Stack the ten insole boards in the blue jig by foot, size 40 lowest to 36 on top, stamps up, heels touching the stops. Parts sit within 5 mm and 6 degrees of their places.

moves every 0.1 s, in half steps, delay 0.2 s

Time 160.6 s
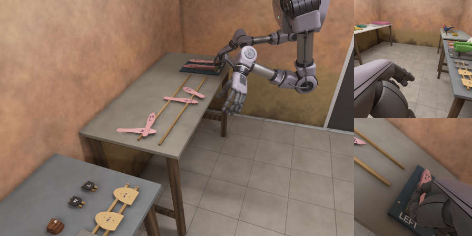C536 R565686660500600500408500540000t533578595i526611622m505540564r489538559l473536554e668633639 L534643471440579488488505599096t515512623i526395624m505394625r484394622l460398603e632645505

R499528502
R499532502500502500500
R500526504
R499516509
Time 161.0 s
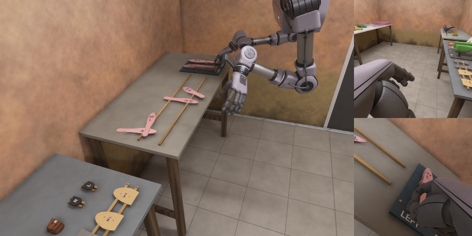C536 R565691661500600500408500540000t533578595i526611622m505540564r489538559l473536554e667635636 L534643471440579488488505599096t515512623i526395624m505394625r484394622l460398603e632645505

R499506513
R497502512
R500500507
R505498503
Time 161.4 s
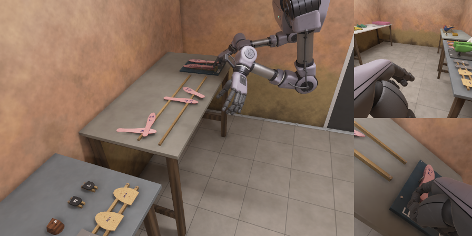C536 R565694662500600500409500541000t533578595i526611622m505540564r489538559l473536554e666635638 L534643471440579488488505599096t515512623i526395624m505394625r484394622l460398603e632645505

R512498500
R516500500
R519500504
R519500511
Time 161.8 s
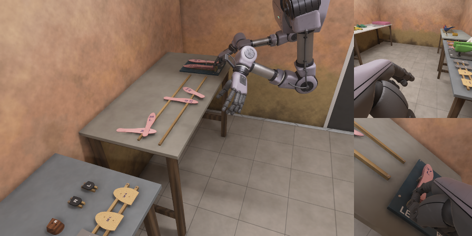C536 R566693663500600500409500541000t533578595i526611622m505540564r489538559l473536554e668633639 L534643471440579488488505599096t515512623i526395624m505394625r484394622l460398603e632645505

R512502514
R505504515
R498502511
R493500508i500501499
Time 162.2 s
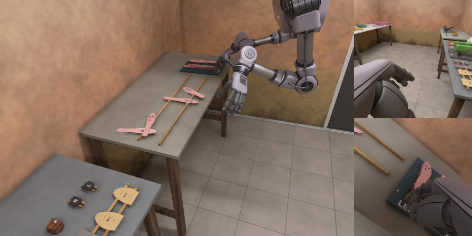C536 R569694665500600500409500541000t533578595i526611622m505540564r489538559l473536554e671630643 L534643471440579488488505599096t515512623i526395624m505394625r484394622l460398603e632645505

R490502505
R491502504i500499500
R496498502i500499500
R500492500
